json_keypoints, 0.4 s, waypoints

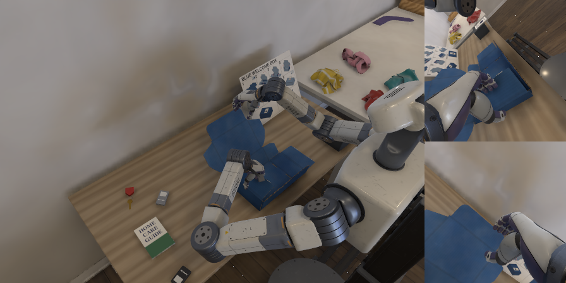R 645 -73 283, 12 1 -99, 98 13 12, 55, tips 15 12 124, 21 82 125, 4 82 125, -13 82 122, -28 84 109. L 427 70 117, 0 9 -100, 1 100 9, 58, tips 15 -10 124, 21 -83 125, 4 -84 125, -13 -85 122, -28 -86 109. Base. Camera -38 720 1169, 52 -47 -72, -66 -75 1
{"right": {"points": [630.2, -74.4, 401.9, 608.0, -77.5, 278.2, 681.8, -67.9, 287.4], "thumb": [14.9, 11.8, 124.1], "index": [20.8, 81.8, 125.0], "middle": [4.0, 81.8, 125.0], "ring": [-12.5, 82.1, 121.7], "little": [-27.8, 84.1, 109.1]}, "left": {"points": [427.0, 59.6, 236.9, 427.4, 109.1, 120.8, 426.6, 31.0, 114.0], "thumb": [14.8, -9.8, 124.3], "index": [21.4, -82.7, 124.9], "middle": [4.1, -83.5, 125.4], "ring": [-12.5, -84.5, 121.8], "little": [-28.0, -86.5, 108.8]}, "base": [0.0, 0.0, 0.000]}

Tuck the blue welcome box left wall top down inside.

{"right": {"points": [711.0, -76.4, 342.2, 685.8, -78.6, 219.0, 760.1, -71.8, 226.6], "thumb": [14.9, 11.2, 123.7], "index": [20.8, 81.9, 125.0], "middle": [4.0, 81.3, 124.9], "ring": [-12.0, 81.9, 121.2], "little": [-27.9, 84.8, 109.7]}, "left": {"points": [427.5, 58.9, 235.4, 427.5, 108.8, 119.4, 426.7, 30.5, 112.4], "thumb": [14.9, -9.2, 124.3], "index": [21.4, -82.8, 124.9], "middle": [4.1, -83.8, 124.8], "ring": [-12.5, -84.3, 121.8], "little": [-28.0, -86.5, 108.7]}, "base": [0.0, 0.6, 0.000]}
